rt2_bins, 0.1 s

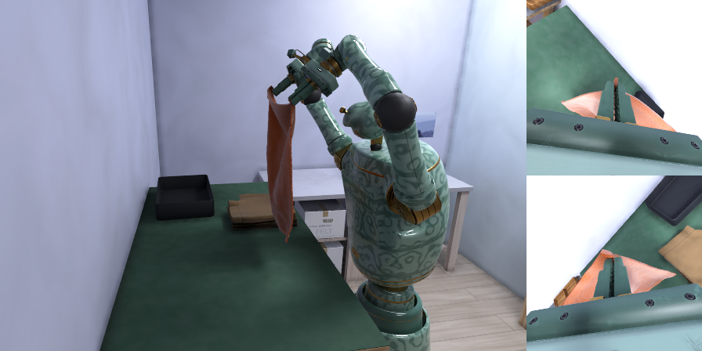R 430 -176 561, 77 -1 -64, -37 -82 -44, 3. L 431 65 560, 77 0 -64, 36 -82 43, 4. Base. Camera 722 1132 677, -18 -94 -30, -98 18 1

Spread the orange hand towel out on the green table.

0 124 132 127 128 130 128 247 125 133 127 127 131 128 246 128 128 128
